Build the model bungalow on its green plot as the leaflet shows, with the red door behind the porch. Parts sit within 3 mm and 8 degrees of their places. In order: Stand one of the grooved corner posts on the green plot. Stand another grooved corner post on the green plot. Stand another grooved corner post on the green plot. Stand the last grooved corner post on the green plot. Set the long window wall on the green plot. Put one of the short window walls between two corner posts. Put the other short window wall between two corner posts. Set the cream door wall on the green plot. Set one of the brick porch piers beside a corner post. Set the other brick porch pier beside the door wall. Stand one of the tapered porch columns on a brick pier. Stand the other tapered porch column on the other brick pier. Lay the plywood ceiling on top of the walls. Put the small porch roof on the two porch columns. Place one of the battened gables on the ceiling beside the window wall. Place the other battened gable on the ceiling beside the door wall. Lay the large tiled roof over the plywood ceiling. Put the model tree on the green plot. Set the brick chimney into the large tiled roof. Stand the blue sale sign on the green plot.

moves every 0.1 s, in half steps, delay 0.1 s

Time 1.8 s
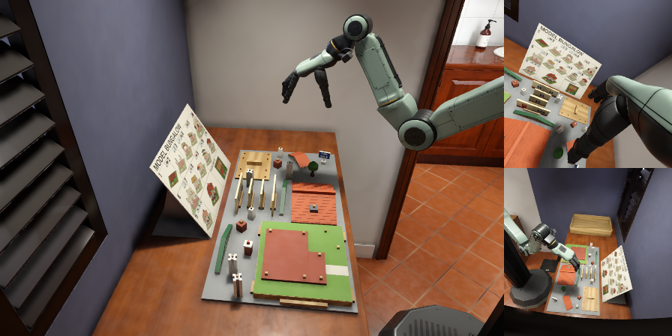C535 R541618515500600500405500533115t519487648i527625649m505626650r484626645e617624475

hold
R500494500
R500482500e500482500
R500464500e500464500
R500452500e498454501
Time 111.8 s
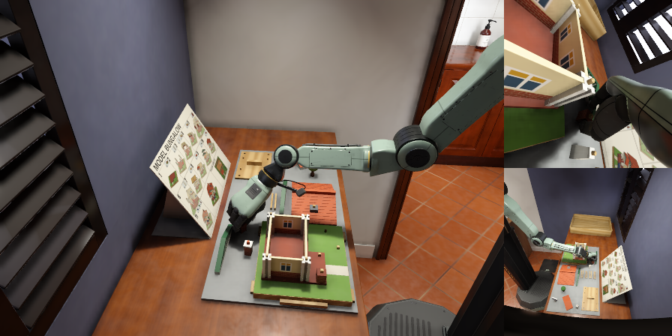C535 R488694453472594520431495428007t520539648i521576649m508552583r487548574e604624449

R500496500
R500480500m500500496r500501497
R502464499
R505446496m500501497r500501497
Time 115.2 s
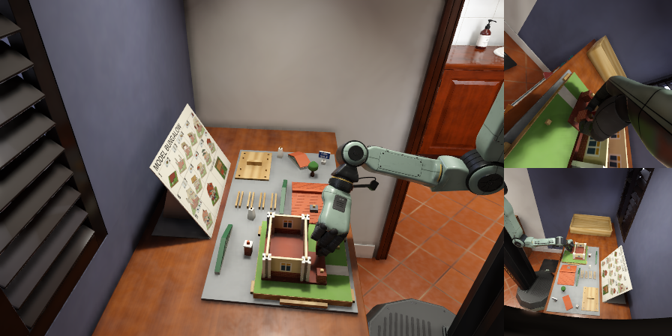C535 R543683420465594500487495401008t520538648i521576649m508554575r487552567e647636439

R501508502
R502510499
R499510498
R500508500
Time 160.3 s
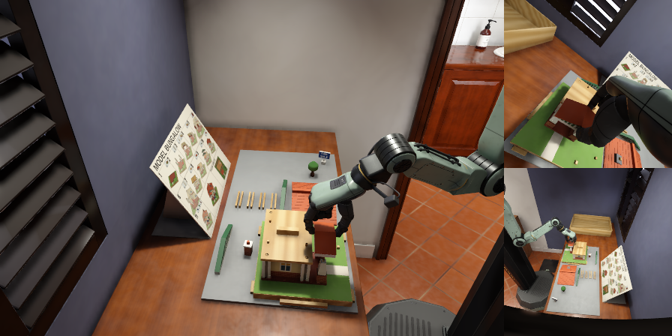C535 R542662412498600501401498514028t520523648i519587650m508554575r487552568e650636438

R500510500
hold
R500500500498500501500
hold
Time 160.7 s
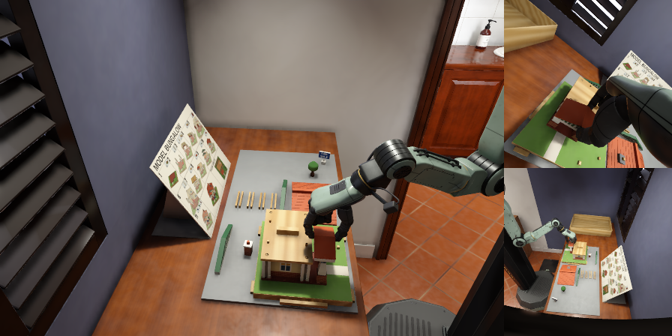C535 R542664411498600501401498514028t520523648i519587650m508554575r487552568e650636438

hold
R501498502
hold
hold
hold
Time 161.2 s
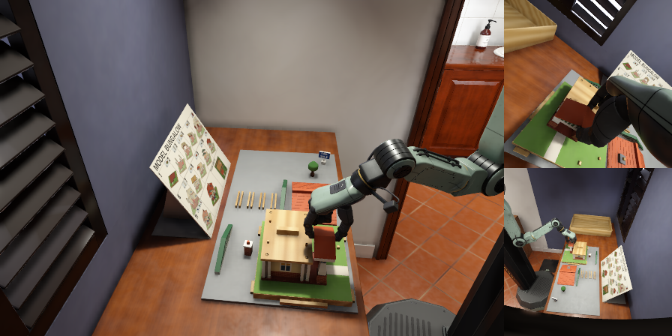C535 R542664411498600500401498514028t520523648i519587650m508554575r487552568e650636438

R500500500498498501500
R499502502496498499500
R499504502496498499500
R500506500
R502508499
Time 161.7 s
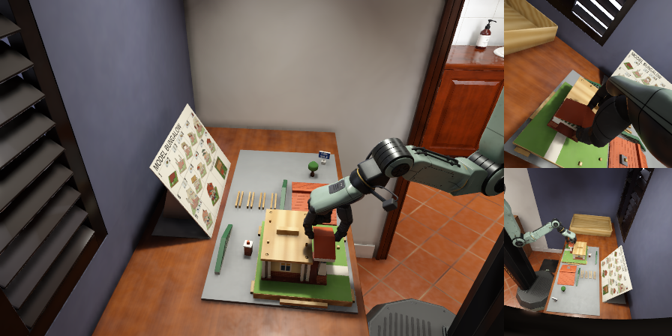C535 R542665412498600498401498513028t520523648i519587650m508554575r487552568e651636438

R500508500
R500508500
R500508500
R501508502t500515497
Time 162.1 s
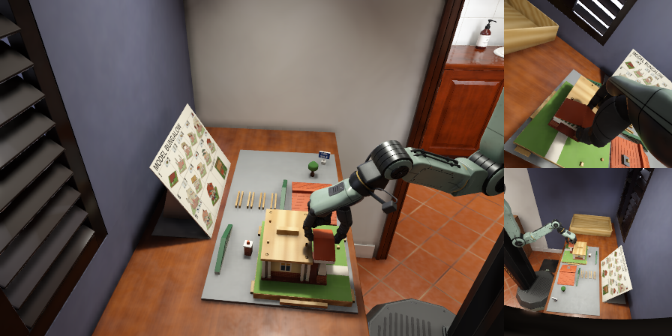C535 R542666411498600498401498512028t520523648i519587650m508554575r487552568e651636439

R501508502
R502506499
hold
hold
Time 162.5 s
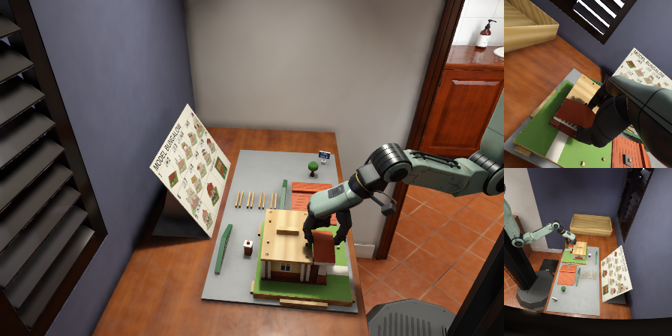C535 R542668412498600498401498512028t519523648i519587650m508554575r487552568e652636439

hold
hold
R500498500t501511498i502489498
Rt500503500i500497500
Rt500499500i500501500
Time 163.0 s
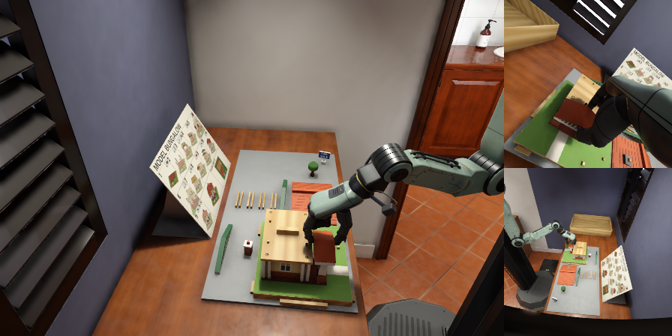C535 R542668412498600498401498512029t519523648i520587650m508554575r487552568e652636439

R500498500
Ri500501500
Rt500499500
Rt500497500i500503500
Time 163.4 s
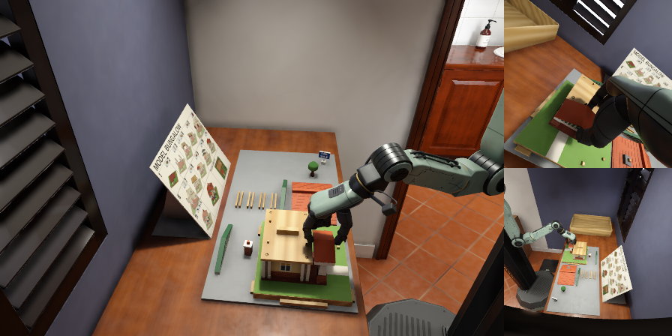C535 R542668412498600498401498512031t519521648i519589650m508554575r487552568e652636439

Rt500493500i500508500m500499505r500498504
Rm500499507r500497507
Rt500497500i500504500m500500507r500497508
R500496500m500500507r500499507
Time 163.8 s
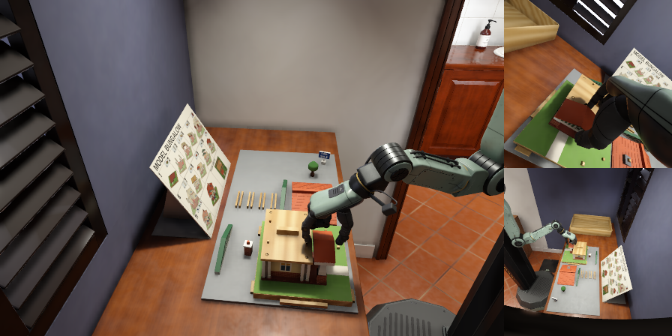C535 R542668412498600498401498512040t519515648i519596650m508553581r487549573e652636439

R500480500t501501500m500500506r500499505
R496464501t500503500i500498500m500499506r500500504
R475460508t500507500i500495500
R448462514500502500500t500509500i500492500r500500501
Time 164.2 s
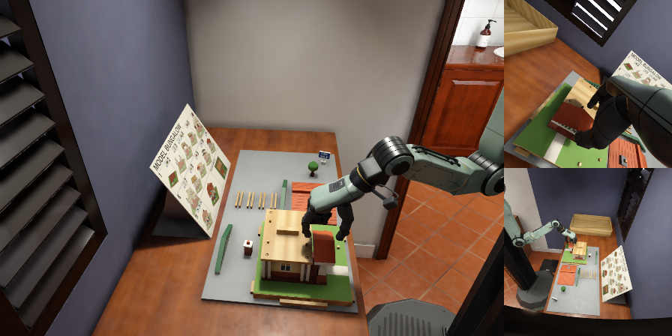C535 R541662412498600498401498512038t519517648i519595650m508553588r487548579e650636438

R424472519502504501500t500511500i500490500
R409482523502504501500t500510500i501489500
R406492526t500508500i500494500
R406498526501504502500t501502500i501494500
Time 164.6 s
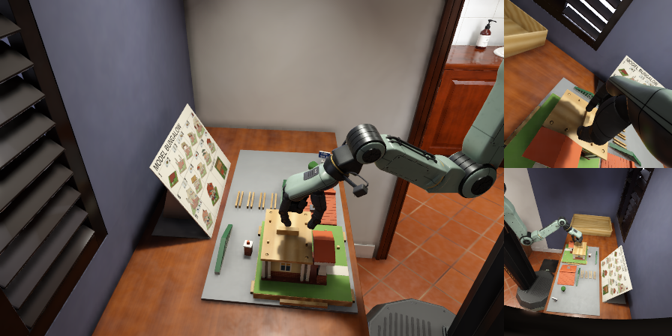C535 R523657416498600499401498515020t519529649i520584650m508552589r487548580e635635435

R404504527501506504500t500503500
R404510527t501502499i501495499r500500499
R407522524501504504500t500499500i500499500r499500500
R411536523503504503500t500501500i500498500r499500500
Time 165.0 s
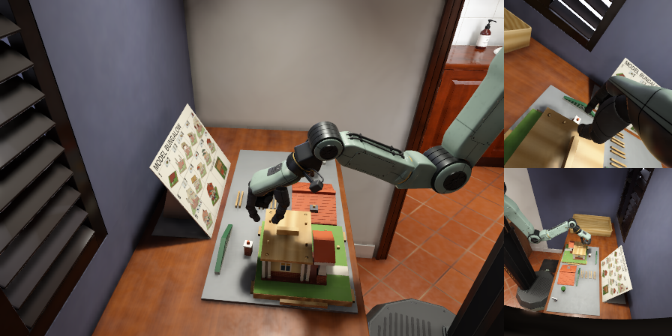C535 R502659422497600499402497517014t520532648i521579650m508552589r487548579e617630434

R419548522503504503500t500505499i500494499m500500499r500500499
R425554521501504504500t500500501i499500500m500500501r501500500
R432556518t500500501
R440552516501502504500t500498501m500500501
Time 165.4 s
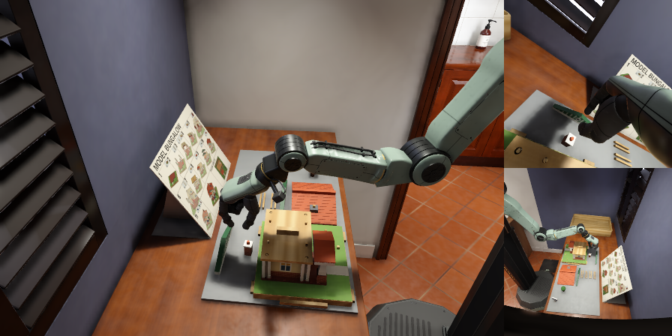C535 R484669427497600500402497520012t520534648i521577650m508552589r487548579e603624434

R453544512i500502500
R467532508501502504500
R483518505
hold
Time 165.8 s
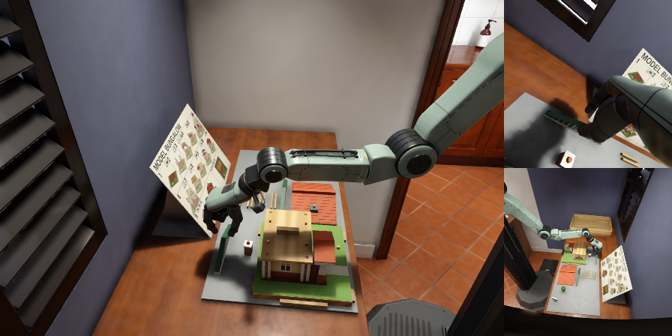C535 R475678430496600501402496521014t520533649i521579650m508552590r487548579e594618434

hold
hold
hold
hold
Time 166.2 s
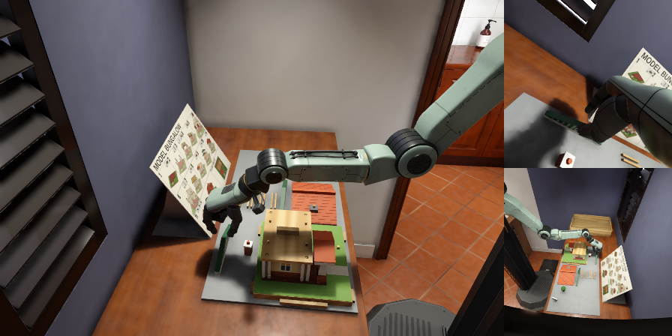C535 R475678430495600501402495521014t520533649i521580650m508552590r487548579e594618434

hold
hold
R500512500
R500528500499502502500
R498538501
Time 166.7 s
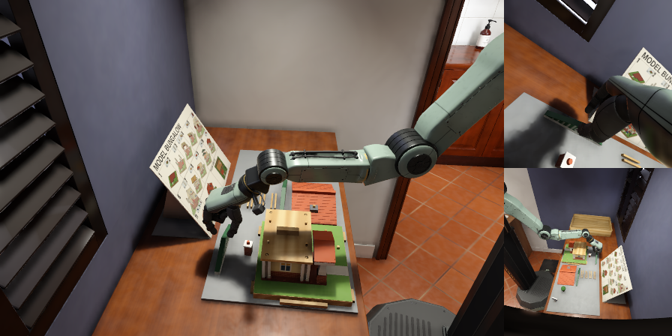C535 R475679430495600501402495521014t520533649i521580650m508552590r487548579e594618434

R500542500
R500538500
R500530500t500503500i500499500
R500518500t500506500i500496500
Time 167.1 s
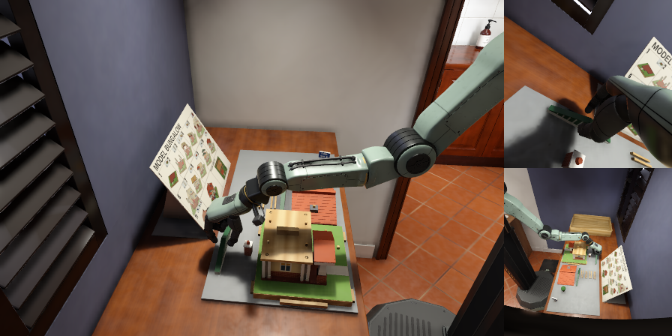C535 R474688430494600501403494522014t520533649i521580650m508552590r487548579e593617434

R501508502
R501502502t500506500i500496500
Rt500505500i501495500
Rt500505500
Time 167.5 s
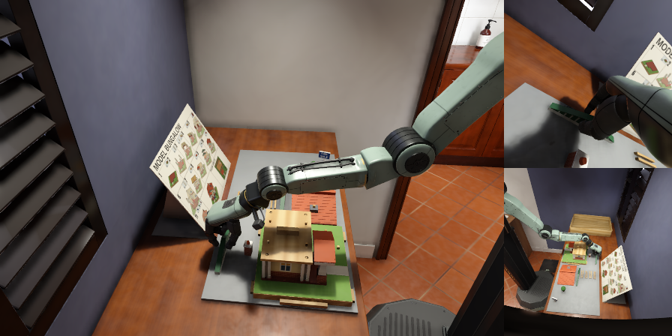C535 R474690430494600501403494522006t520539649i521576650m508552590r487548579e592617434

Rt500505500i501495500
Rt500500499i500498500
Rt500506498i500495498m500500499r500500499
Rt501511496i501490496m500499496r500500497
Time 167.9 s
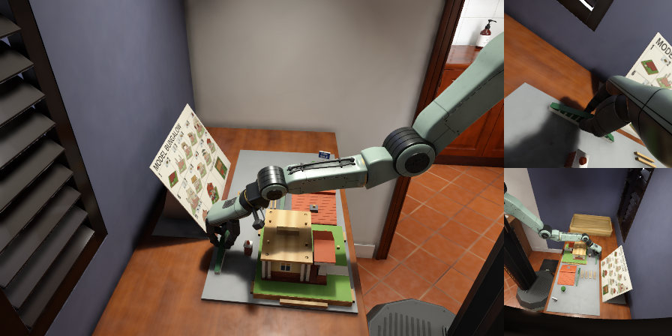C535 R474690430494600501403494522001t520542649i521572651m508552590r487548579e592617434

Rt501516495i502486495r500500496
Rm500500496
Rm500500496r500500497
R500496500m500500496r500500497
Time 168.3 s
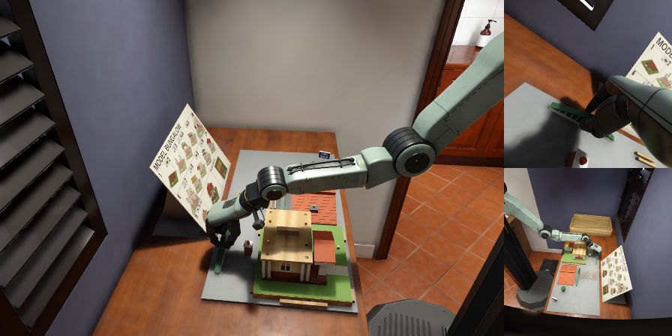C535 R474691430494600501403494522000t519543648i521571649m508552586r487548576e592617434

R500482500m500500496r500500497
R504464499m500500496r500500497
R515450495m500500496r500501497
R529444491499498498500
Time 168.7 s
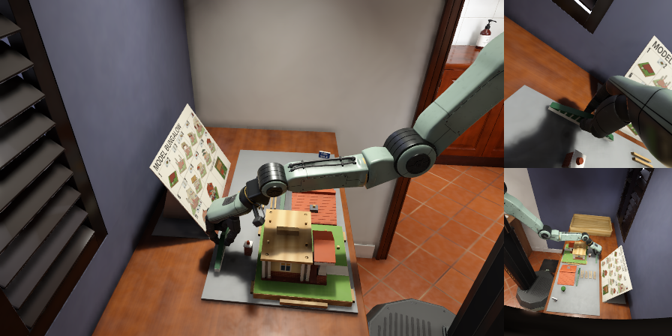C535 R475687430494600501403494522000t519543648i521571650m508552581r487548572e594618434

R544442487m500501497r500501497
R556438483501498498500
R563436481501496496500
R567434480m500501498r499502499
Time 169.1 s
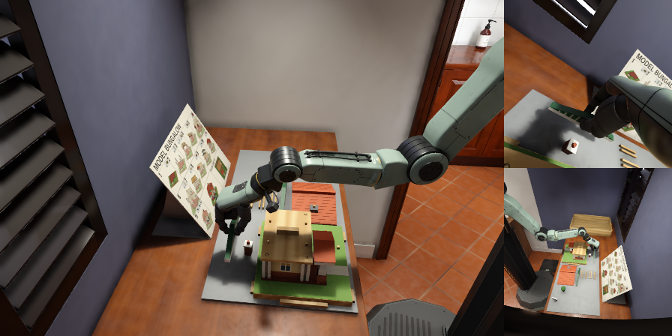C535 R484673427494600501402494521000t519543648i521571650m508553577r487550569e603624434

R567438480499496496500
R567444480
R563460481501496496500
R556480483500496494500
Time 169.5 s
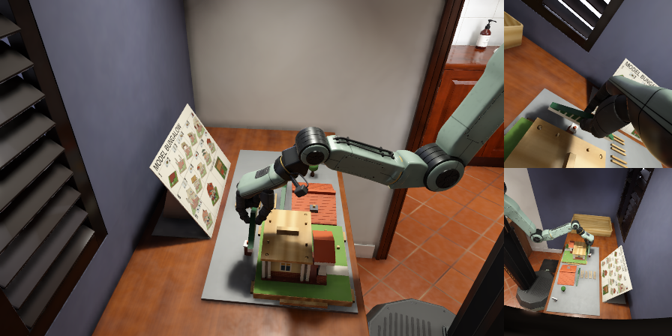C535 R499660423495600500402495518000t519543648i521571650m508554575r486552568e613629433

R536502489
R515518495
R504516499
hold
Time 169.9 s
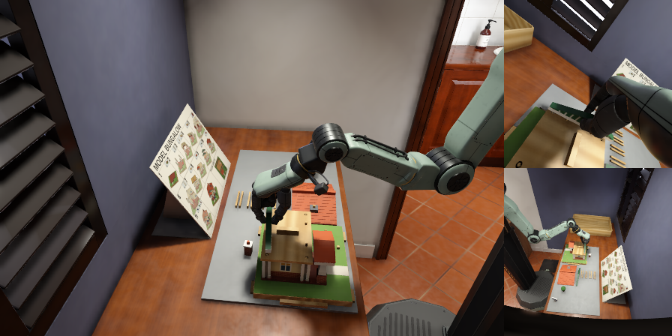C535 R507659420497600500401497517000t519543648i521571650m508554575r486552568e619631433

hold
R500500500
hold
hold
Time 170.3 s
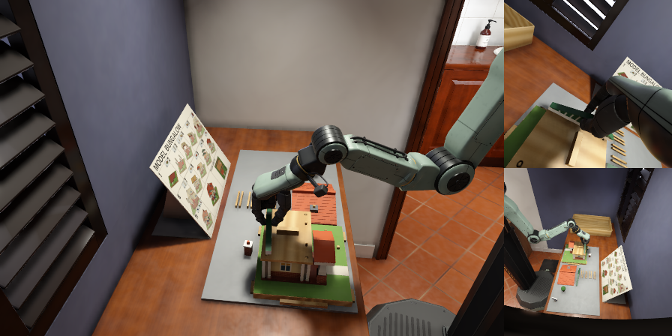C535 R507660420498600500401498517000t519543648i521571650m508554575r486552568e619631433

hold
R500500500501502502500
R502502501500506508500t503514496
R504504501501506510500
R504506499
R502508499
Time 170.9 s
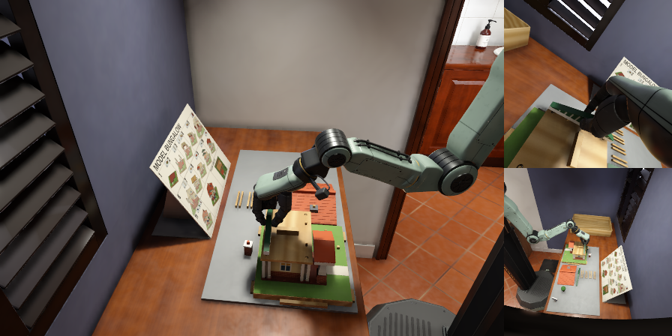C535 R507660420493600501402493520000t520543649i521571650m508554575r486552568e622632433

R500510500
R498510501
R500510500
R502508501
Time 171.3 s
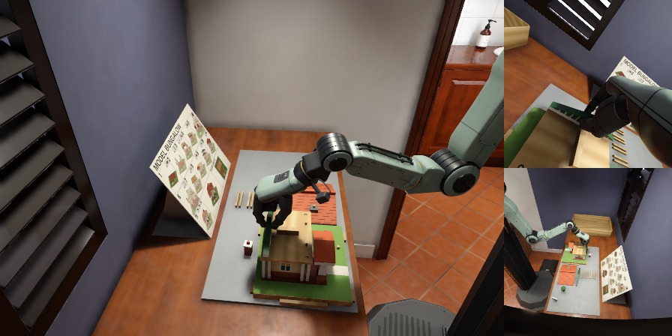C535 R507662420493600501402493520000t520543649i521571650m508554575r486552568e623632433

R500508500
R500508500
hold
hold
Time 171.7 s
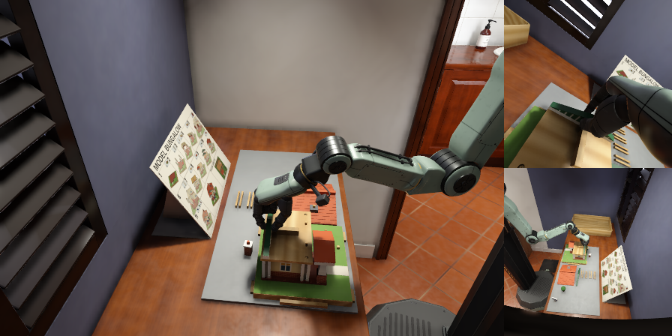C535 R507664420493600501402493520000t520544649i521571650m508554575r486552568e623632433

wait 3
R500502500t501508498i501493498
R500500500t500501500i500499500
Rt500499500i500501500
R500500500
Rt500499500i500501500
hold
Rt500496500i499504500
Rt500491500i499508500m500499506r500498505
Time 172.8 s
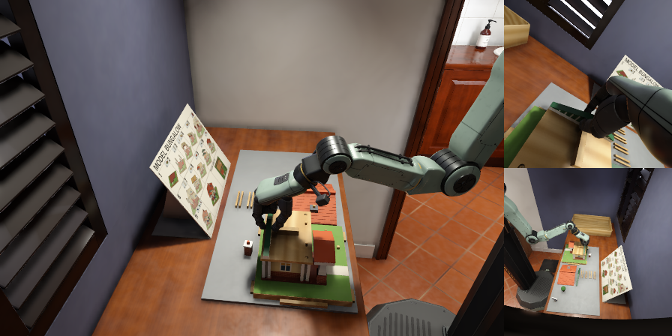C535 R507664420493600501402493520003t519541649i521574650m508554575r486552568e623632433

Rt500493500i499507500m500499505r501497508
Ri500503500m500499509r501497508
R500496500i500499500r500499506
R500478500m500501505r500500504
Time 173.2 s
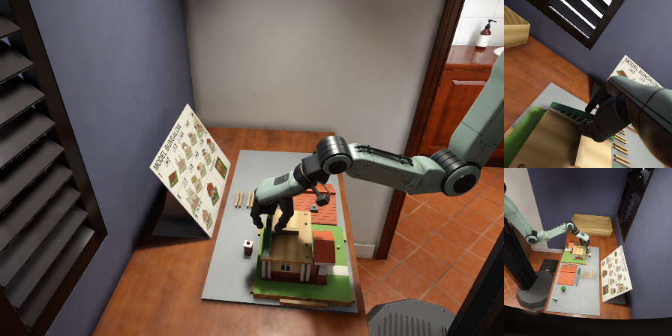C535 R507664420493600501402493520013t519534649i520581650m508552583r487548576e623632433

R501460504t500502500m499500506r500500503
R504456520t500501500i500499500
R508464541t500506499i500496499m500499502
R515484571t500501500i500499500m500500501
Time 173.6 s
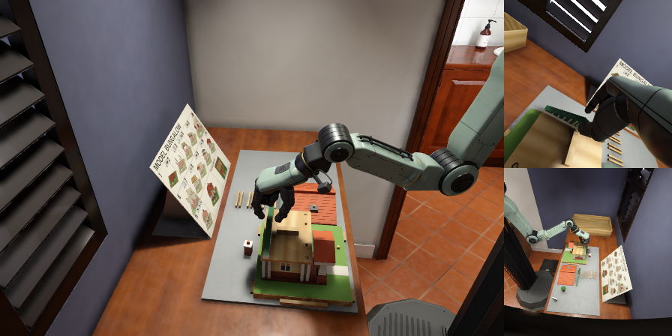C535 R508656423493600501402492520011t520535649i521579650m508552589r487548579e622632434

R520506594t500501500i500499500
R522524600499502498500t501505499i501495499m500500499r500500499
R521532598t500499500i500499500m500501500r500500501
R523538596t500501500i500499500r500500501
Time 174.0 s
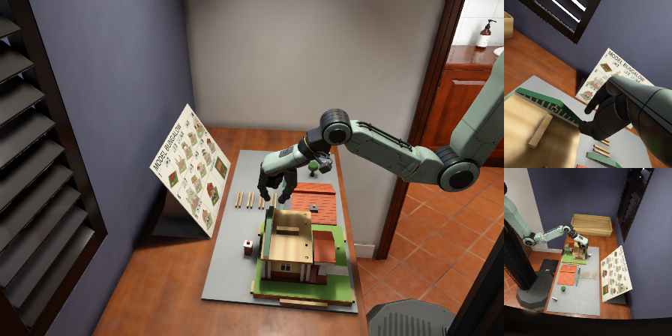C535 R512658443493600500402493521005t520539648i521575649m508552589r487548579e626633439

R523538597t499497501m500500501r500500501
R521536598t500498500
R521538596
R521538596502502499500t500499500
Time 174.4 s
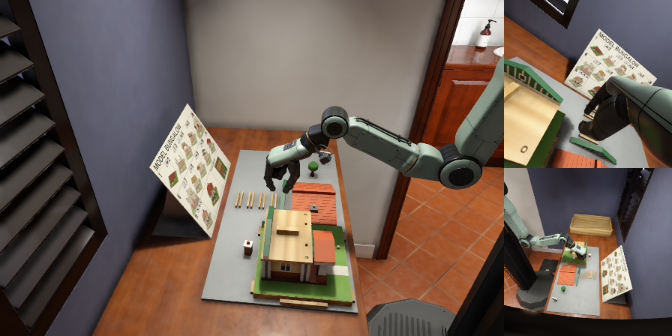C535 R517666465494600500402494521008t519537649i521576650m508552590r487548580e632634443

R521536596
R518534588
R518530580
R515524564
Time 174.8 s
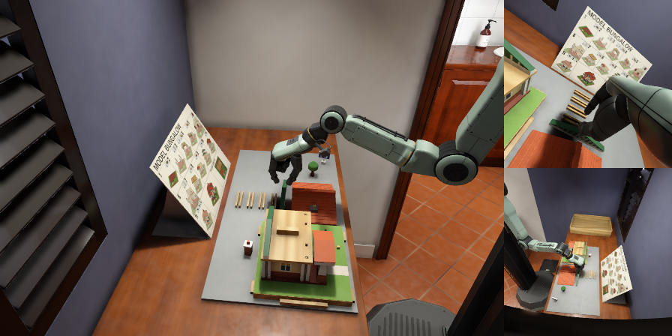C535 R522674485494600500402494521009t519536649i521576650m508552590r487548580e633634447

R513518548
R506510525501502498500
hold
hold
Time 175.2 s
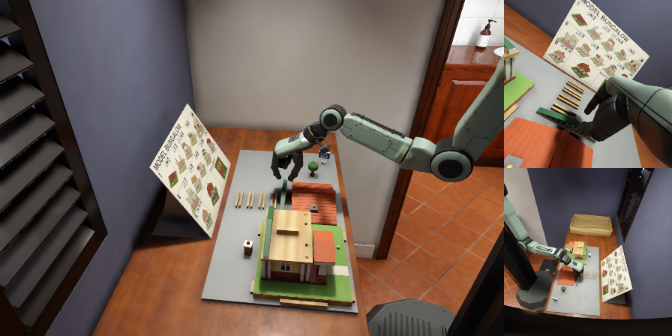C535 R524677494495600501403495522009t519536649i521576650m508552590r487548580e632634450

hold
hold
hold
hold
R498514501
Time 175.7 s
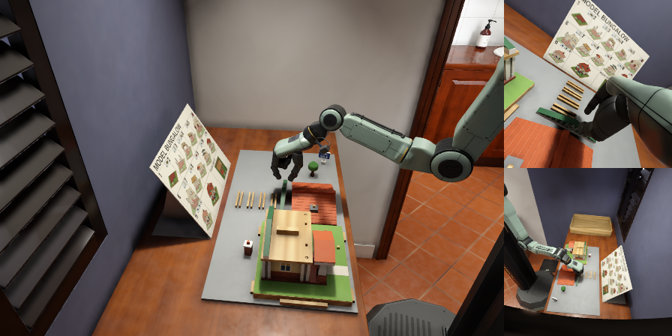C535 R524677494495600501403495522009t519536649i521576650m508552590r487548580e632634450

R495530504
R497538503
R499540502501500502500
R500534500
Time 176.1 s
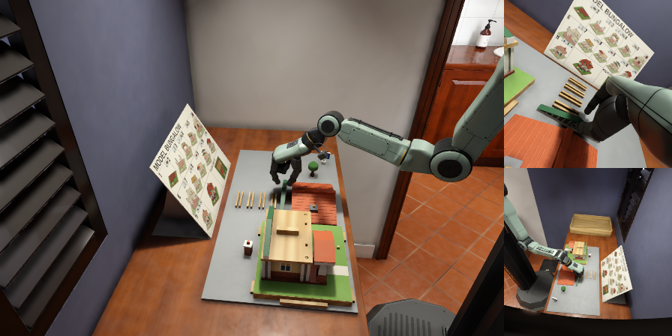C535 R523684495495600501403495522009t519536649i521576650m508552590r487548580e631634450

R499522498
R499512498
hold
hold
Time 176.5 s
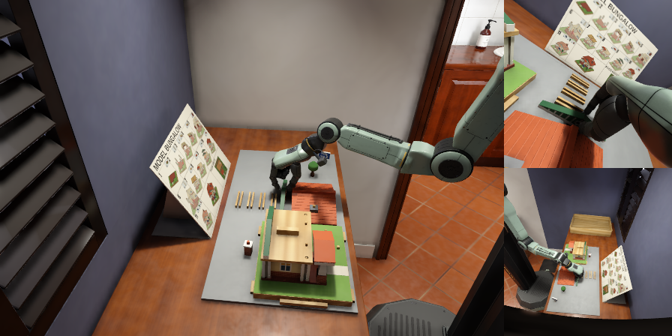C535 R523689494494600501403494522009t519536649i521576650m508552590r487548580e632634450

Rt500502500
Rt500506500i500497501
hold
Rt500505500i500495500
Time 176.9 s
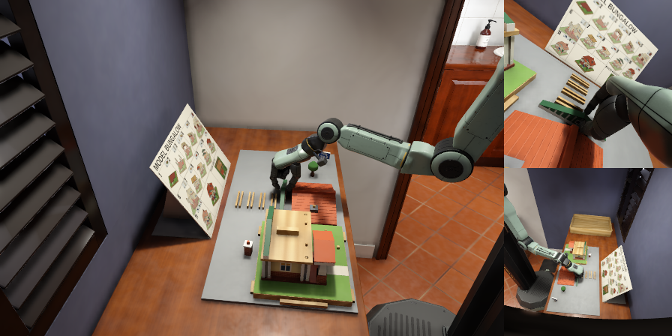C535 R523689494494600501403494522005t519539649i521575651m508552590r487548580e632634450

Rt500505500i501493500
Rt500500499i501495500
Rt500506498i501494498m500500499r500500499
Rt501512496i502489496m500500496r500500496
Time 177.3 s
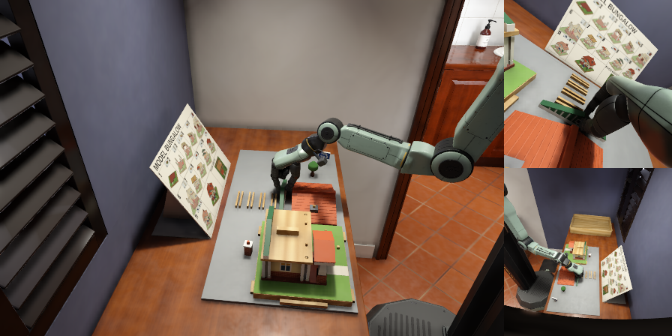C535 R523688494494600501403494522002t519541649i521571651m508552590r487548580e632634450

Rt502517494i502486494
Rt502516495m500500496r500500496
Rt502516495i502485495m500500496r500500496
Rm500500496
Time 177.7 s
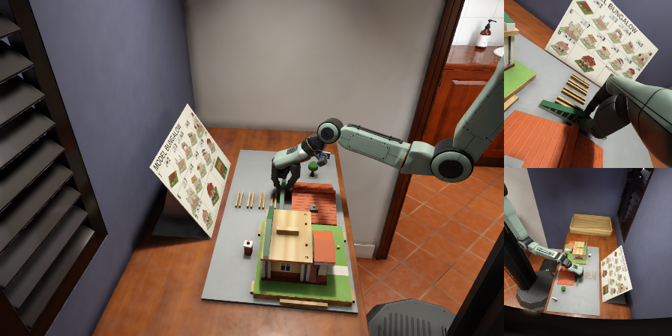C535 R523689494494600501403494522000t519543648i521570650m508553585r487548576e632634450

Rm500500496r500500497
Rm500500496r500501497
hold
Rm500500496r500501497
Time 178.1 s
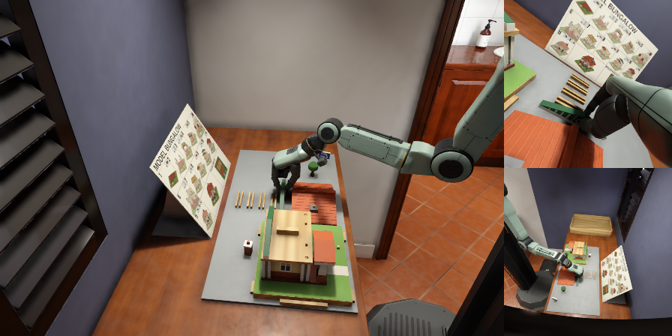C535 R523689494494600501403494522000t519543648i521570650m508553580r487549571e632634450

hold
Rm500501497r500501498
hold
R500496500r500502499
R500480500
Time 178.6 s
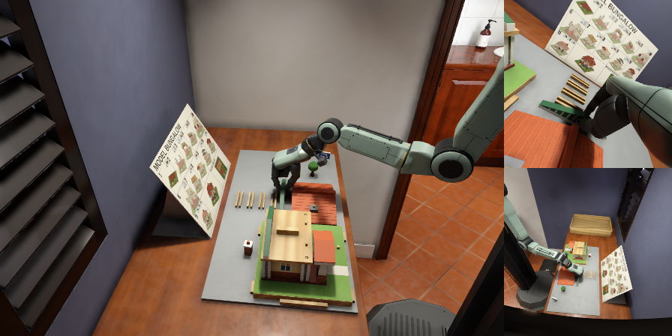C535 R523689494494600501403494522000t519543648i521570650m508554576r487550569e632634450

R502458499
R503440489
R503430476
R506426452
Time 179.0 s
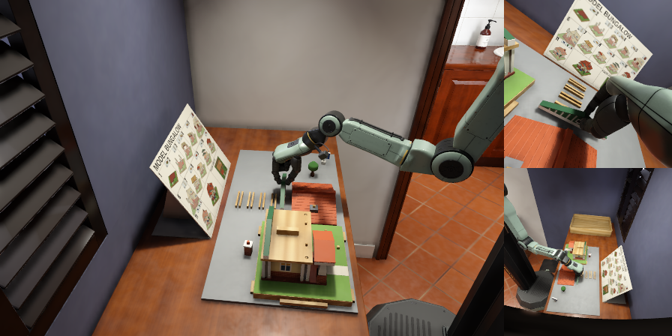C535 R523680493494600501403494522000t519543648i521570650m508554576r487552568e632634449

R508426431
R510428422500498500500
R511430417
R513440411498498499500
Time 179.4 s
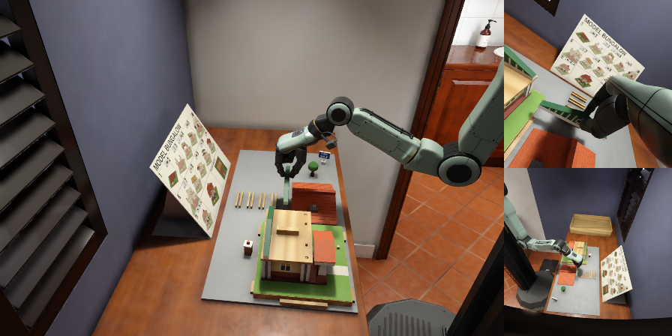C535 R525664480493600502403493522000t519543648i521570650m508554576r487552568e635635446

R511452405498498499500
R512466400
R512474396
R514480393498496501500
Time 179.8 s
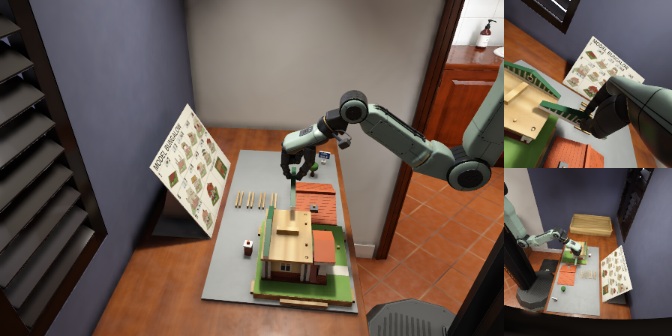C535 R528653460493600502402493521000t519543648i521570650m508554576r487552568e638635442

R516486393
R514494395t503515495r499500499
R514504400
R510516415500498500500
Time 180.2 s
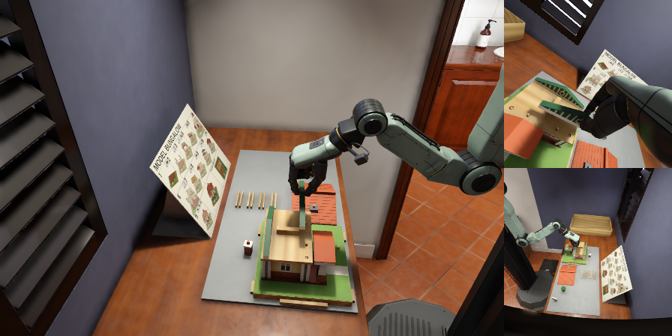C535 R531650436493600501402493520000t519543648i521570650m508554576r487552568e641636438

R507526439
R505532469
R503534491
R500520500
